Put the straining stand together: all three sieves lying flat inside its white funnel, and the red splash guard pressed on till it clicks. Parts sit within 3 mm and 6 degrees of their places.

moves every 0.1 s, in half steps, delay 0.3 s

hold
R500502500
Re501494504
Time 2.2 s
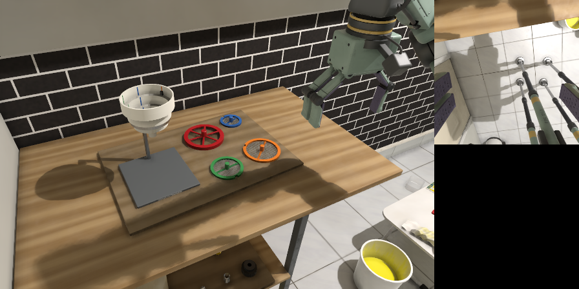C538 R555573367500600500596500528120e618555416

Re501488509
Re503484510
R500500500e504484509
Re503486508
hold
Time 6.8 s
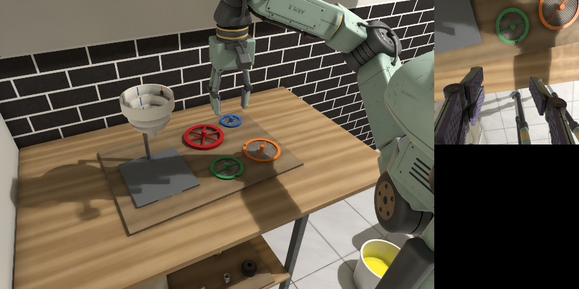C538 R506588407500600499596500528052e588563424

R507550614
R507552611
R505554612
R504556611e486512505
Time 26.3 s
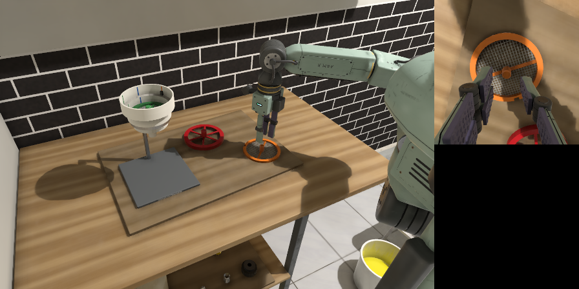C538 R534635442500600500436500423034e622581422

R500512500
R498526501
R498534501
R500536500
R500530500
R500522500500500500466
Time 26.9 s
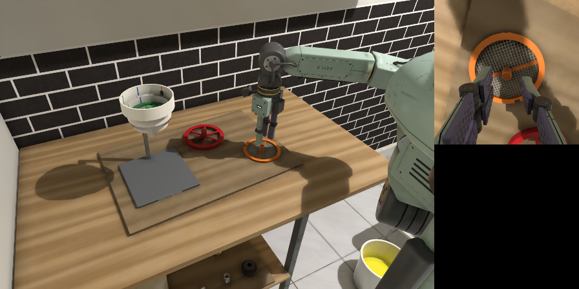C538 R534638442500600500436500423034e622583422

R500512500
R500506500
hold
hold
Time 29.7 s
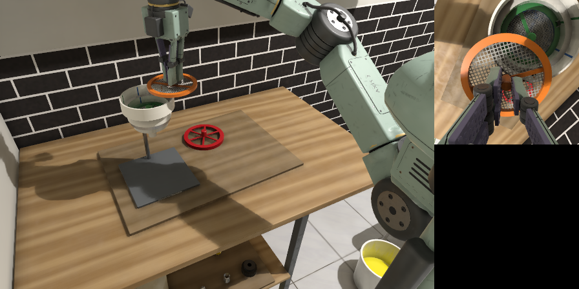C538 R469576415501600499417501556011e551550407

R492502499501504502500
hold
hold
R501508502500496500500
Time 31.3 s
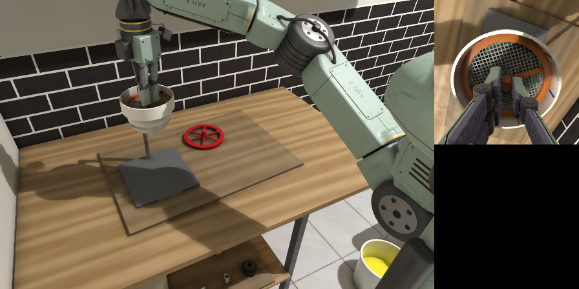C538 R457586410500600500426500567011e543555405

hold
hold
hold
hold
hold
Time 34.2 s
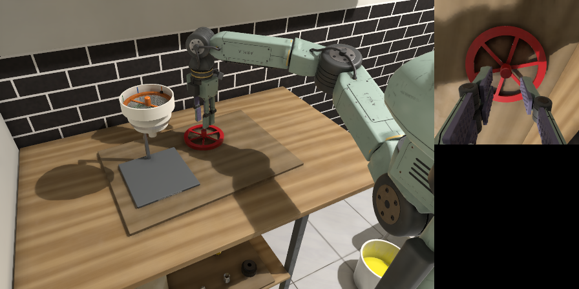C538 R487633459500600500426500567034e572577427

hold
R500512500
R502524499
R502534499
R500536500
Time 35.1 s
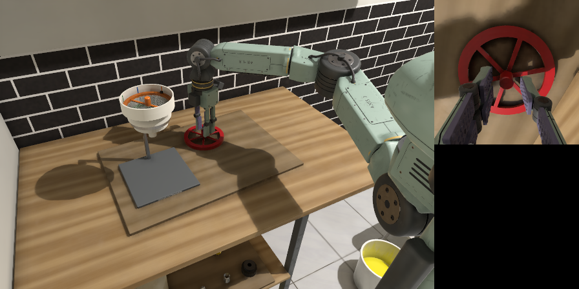C538 R487642459500600500426500567034e573580428

hold
hold
hold
R501482502
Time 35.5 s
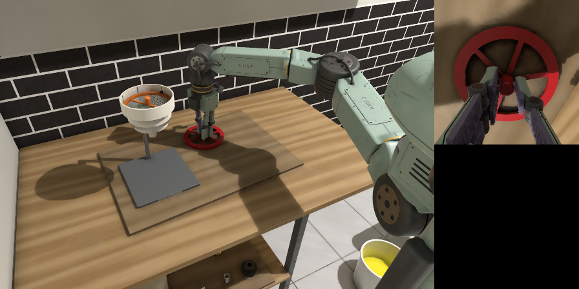C538 R487644459500600500426500567020e573582429

R503458500
R504422499e498472494
R508396497
R512382496
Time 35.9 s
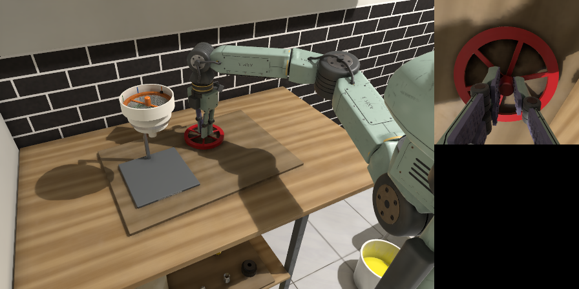C538 R487642459500600500426500567016e573581428

R514376492
R515378487
R512376479
R505380469
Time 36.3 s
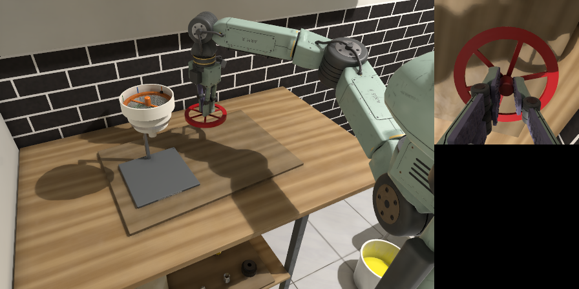C538 R489619458500600501426499567015e573573426

R494386458
R480402445
R465416432
R447440420
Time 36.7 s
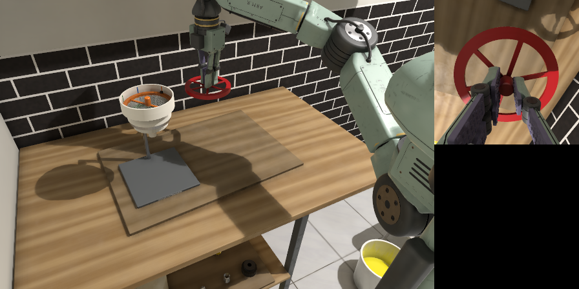C538 R491593453500600500426499567015e572560421

R430458410
R421480412
R417492410
R415500411
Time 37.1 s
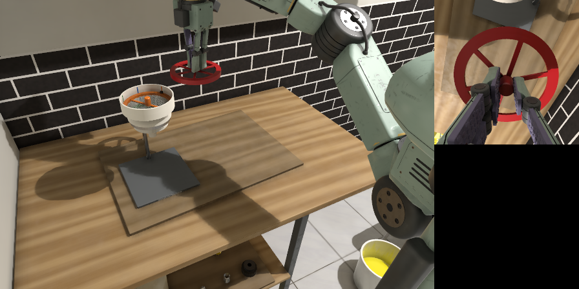C538 R482577437500600500426500567015e563551413

R420500417
R438500436
R462500461
R483500483
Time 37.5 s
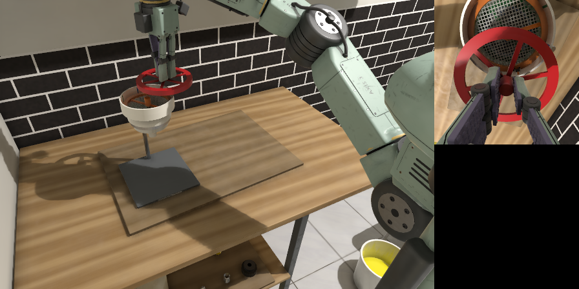C538 R467575420501600500426500567015e548550405

hold
hold
hold
R500510500
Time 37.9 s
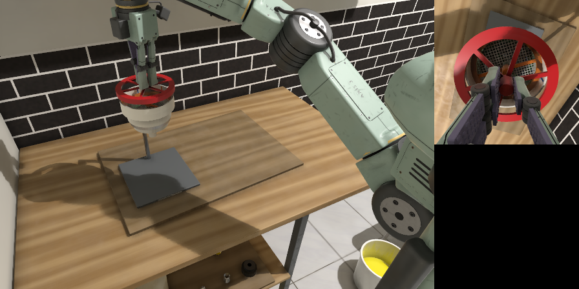C538 R457575410500600500426500567015e539551399

R500518500
R500520500
R500518500
R500516500
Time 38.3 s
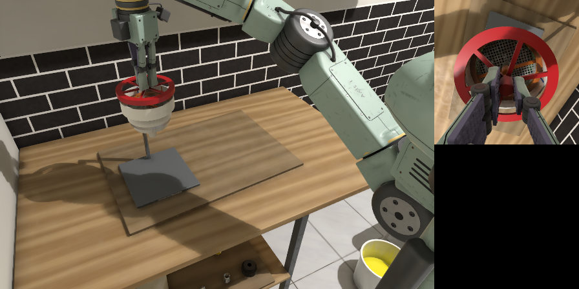C538 R457576410500600500426500567015e539551400

R500512500
R500506500
R500502500
hold
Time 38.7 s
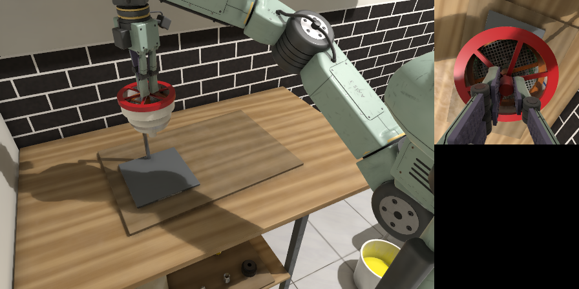C538 R457580410500600500426500567015e541552402

hold
R500510500
R500516500
R500522500
R498528501
R498532501
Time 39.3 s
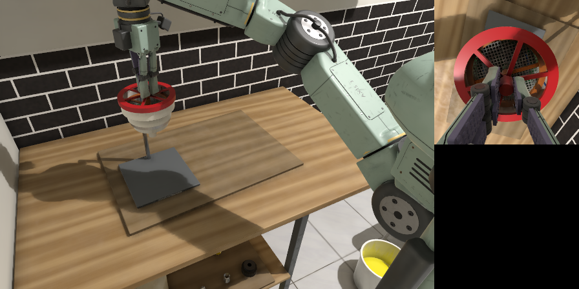C538 R457580410500600500426500567015e541552402

R498534501
hold
hold
R500526503
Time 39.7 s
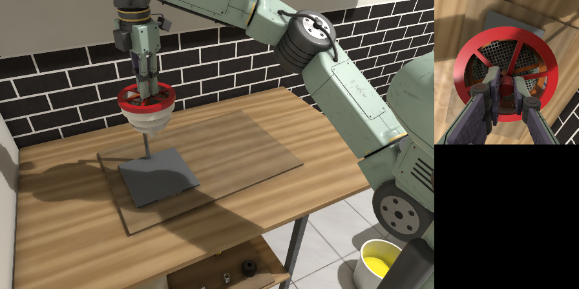C538 R457581410499600501426498567015e541552403

R501516502
R500506500
R500498500
R500494500
R500492500
hold
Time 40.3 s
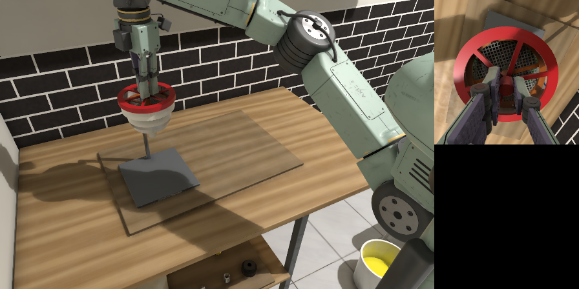C538 R457581410499600501426499567015e541552403

hold
R500492500500502500524
hold
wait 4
R500498500499500498500
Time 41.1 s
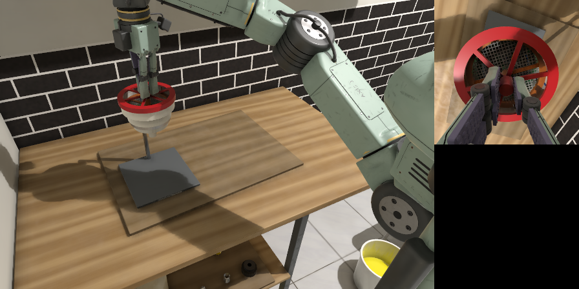C538 R457581410500600500426500567015e541552403

hold
hold
hold
R501492502
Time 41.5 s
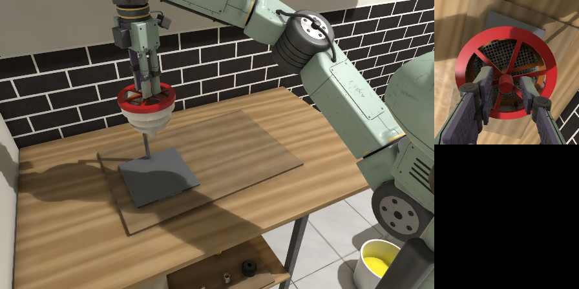C538 R457580410500600500426500568038e541552402

R505478506
R522466516
R548464532e535490517
R577470545e564492537
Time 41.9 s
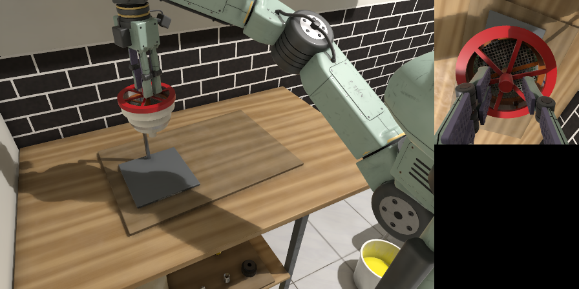C538 R457578411500600500426500567040e540552402

R601478547e593494549
R617484538e613494549
R619490524e618494540
R605496515e604496528
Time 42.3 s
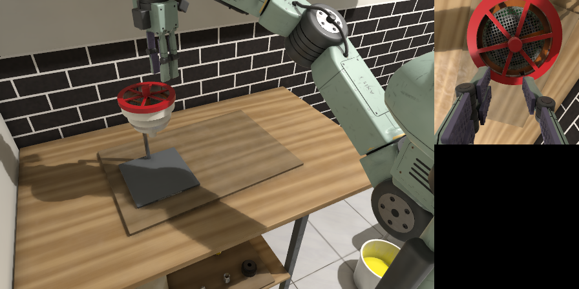C538 R470572418500600500426500567040e548550405

R576498506
R540500501
hold
hold
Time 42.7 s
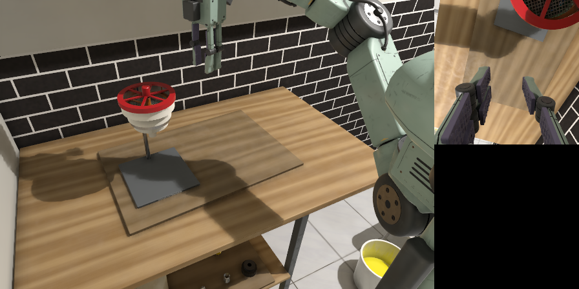C538 R493570423499600501426499568040e572548414

R500502500
hold
hold
hold
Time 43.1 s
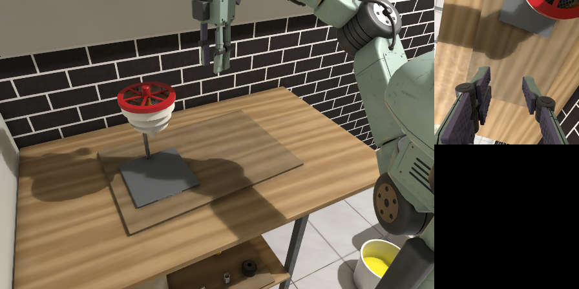C538 R496570423500600500426500567040e577548414

hold
hold
hold
hold
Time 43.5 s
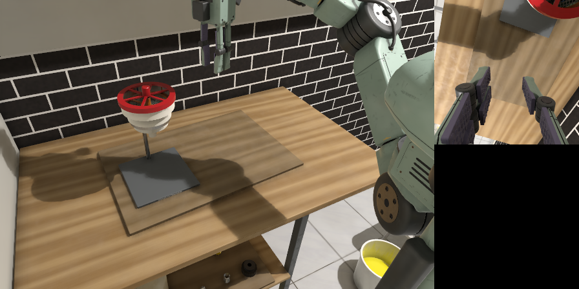C538 R496570423500600500426500567040e577548414

hold
hold
hold
hold
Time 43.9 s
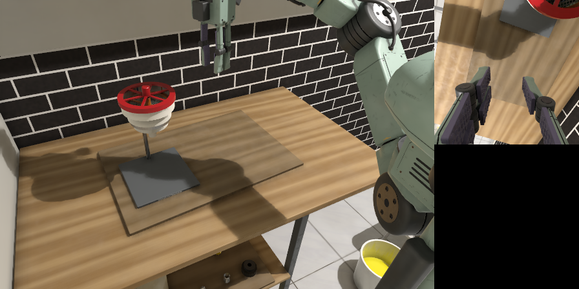C538 R496570423500600500426500567040e577548414

done
